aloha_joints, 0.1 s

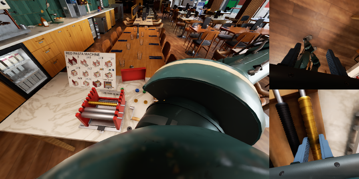R joints 75 124 -120 116 -110 54 -37, 87 -554 36, -11 -9 -99, -59 81 -1, 24. L joints 103 105 -89 130 -83 102 -99, 262 422 261, 0 -1 -100, 82 -58 0, 61. Torso joints 490. Base. Head -55 46. Camera 75 -66 569, 40 -57 -72, -82 -57 0
[1.801, 1.834, -1.556, 2.270, -1.449, 1.788, -1.734, 0.56, 1.301, 2.160, -2.101, 2.025, -1.923, 0.939, -0.642, 0.22, 0.490, 0.000, 0.000, 0.000, -0.961, 0.804]

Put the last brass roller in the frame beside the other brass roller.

[1.801, 1.834, -1.556, 2.270, -1.449, 1.788, -1.734, 0.56, 1.301, 2.160, -2.101, 2.025, -1.923, 0.939, -0.642, 0.00, 0.490, 0.000, 0.000, 0.000, -0.959, 0.804]
